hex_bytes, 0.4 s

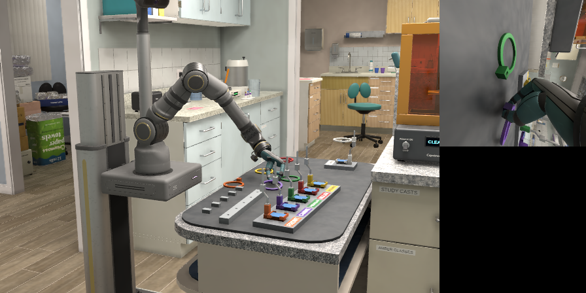R 188 456 1676, -17 73 -66, 97 0 -25, 3, tips 12 27 104, 13 49 106, 6 36 58. Base. Camera 481, 0 19 98, 100 1 0

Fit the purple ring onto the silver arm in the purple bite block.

72880471F7FEA98818FFF8008008008008008008018027DD800800800
